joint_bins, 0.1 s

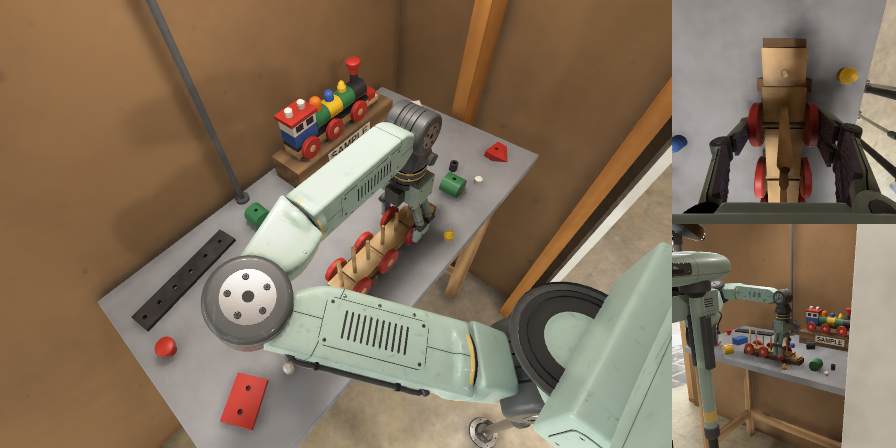R joints -41 106 79 129 71 88 0, 548 -161 51, 0 -1 -100, -100 -2 0, 77. Torso joints 613. Base. Camera 303 227 667, 46 -38 -81, -72 -69 -9

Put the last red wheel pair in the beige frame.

128 128 128 128 128 128 128 188 128 128 128 128
